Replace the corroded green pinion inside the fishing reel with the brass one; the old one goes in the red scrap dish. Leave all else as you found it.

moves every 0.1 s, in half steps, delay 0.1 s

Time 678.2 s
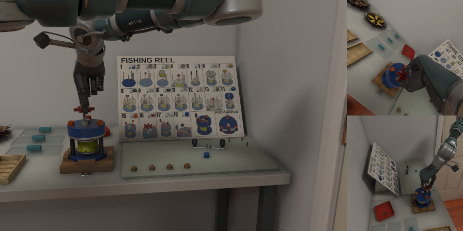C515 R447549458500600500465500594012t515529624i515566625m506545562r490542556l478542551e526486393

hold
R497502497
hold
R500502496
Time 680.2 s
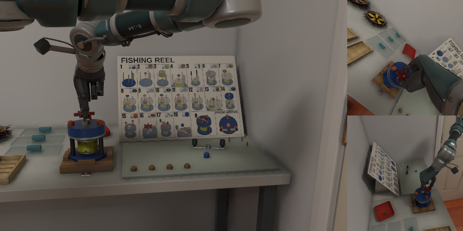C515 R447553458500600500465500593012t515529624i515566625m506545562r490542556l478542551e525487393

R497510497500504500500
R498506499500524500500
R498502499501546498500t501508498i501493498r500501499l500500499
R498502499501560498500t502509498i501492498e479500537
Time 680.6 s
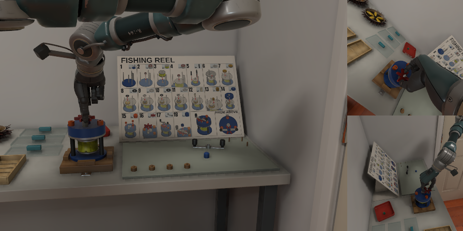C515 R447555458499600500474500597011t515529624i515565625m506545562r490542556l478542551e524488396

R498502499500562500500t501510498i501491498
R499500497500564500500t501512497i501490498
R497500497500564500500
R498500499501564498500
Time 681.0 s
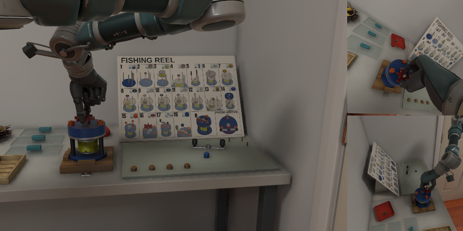C515 R447555458499600500517500599012t515529624i515565625m507545562r490543555l478542551e517488405

R498500499501558498500t502512497i502490497e460502546
R499500497499538497500
hold
R499500497500504500500
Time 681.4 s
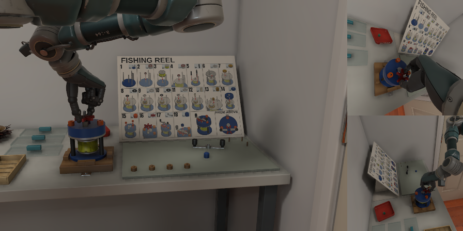C515 R446555458500600500548500588011t514529624i516565625m507545562r490543555l478542551e512489412

hold
hold
Rt501509498i500493498
Rt500503499i500498499
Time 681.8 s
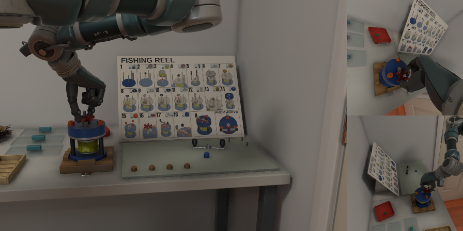C515 R446555458500600500549500587012t515528624i516565625m507545562r490543555l478542551e512489412

Rt500499500i500501500
Rt500499500
Rt500498500i500502500
Rt500498500i500502500
Rt500494500i500506500m500499502r500499501l500499501
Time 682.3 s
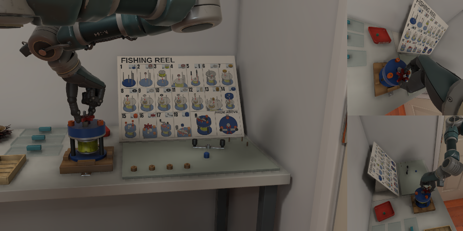C515 R446555458500600500549500587016t515525624i516568625m507545562r490543555l478542551e512489412

Rt500487500i500513501m500499506r500499502
Rt501483500i500516501r500500505l500499504
Rt501483500i500517500m500500506r500499504l501499503
Rt500489500i500510500m500500506r500498507l501499506
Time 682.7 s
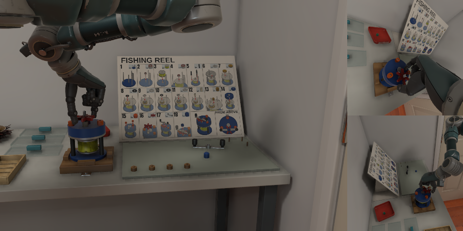C515 R447555458500600500549500587041t515508625i515585626m507544569r490542560l478540554e512489412

Rr500499505
Rt500499500m500500503r500500504l501500504
Rr500500502
hold
R497498497
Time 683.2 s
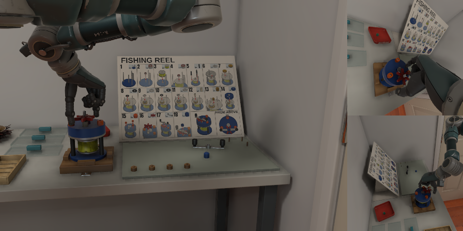C515 R446555458500600500549500587049t515503624i515590626m507544574r490540566l479539559e512489412

R494498493
R493498491
R494498489
R494498487
R493496486
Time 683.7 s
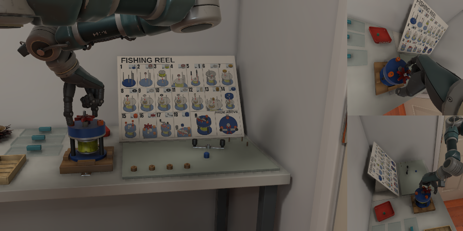C515 R446555457500600500549500587049t515503624i515590626m507544574r490540566l479539559e511489412

R493496486
R492496488
R493498491
R495498491
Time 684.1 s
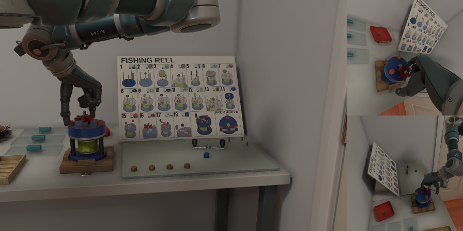C515 R444554454500600500549500587049t515503624i515590626m507544574r490540566l479539559e511489413

hold
hold
hold
hold
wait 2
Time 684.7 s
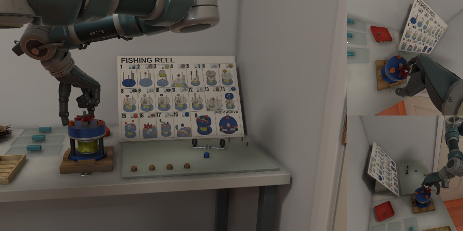C515 R444554454500600500549500587049t515503624i515590626m507544574r490540566l479539559e511489413

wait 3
R507500481
R515500467
R513500456
R499500454
R479500461i499499499
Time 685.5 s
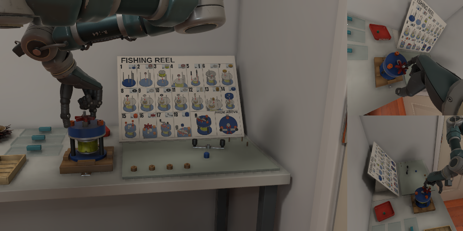C515 R447554448500600500549500587049t515503624i516591626m507544574r490540566l479539559e514489410

R464500471
R456500487
R455500504i500498500e460498536
R463500522
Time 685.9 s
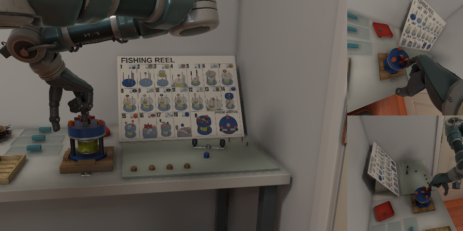C515 R440555443500600500549500587049t515503624i514590625m507544574r490540566l479539559e507490416

R474498533
R491498539i501501501
R508498540
R524500531
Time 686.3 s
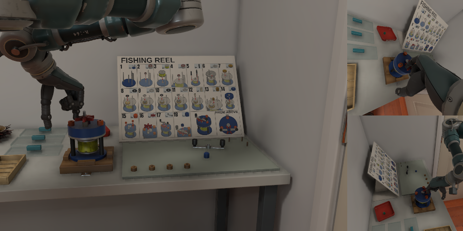C515 R436555450500600500549500587048t515503624i515588626m507544574r490540566l479539559e504490418

R537498519i501503500
R541500499
R539500483i500503499
R528500468i499502499
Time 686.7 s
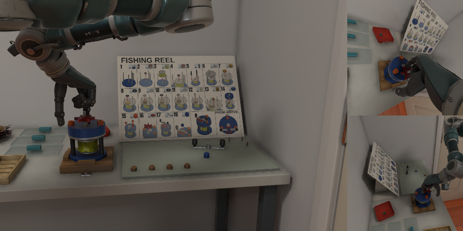C515 R443555454500600500549500587049t515503624i516590626m507544574r490540566l479539559e511489412

R515500458
R496500455
R482500458i499498500
R467500469
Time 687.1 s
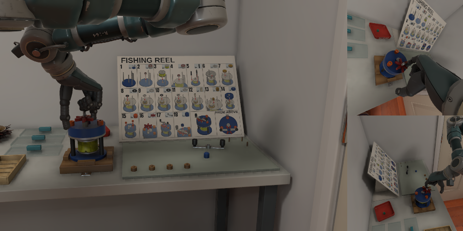C515 R446555446500600500549500587050t515503624i515593625m507544574r490540566l479539559e513490411

R457500483i500497501
R456500502i500497501
R460498518
R474498533i501499500
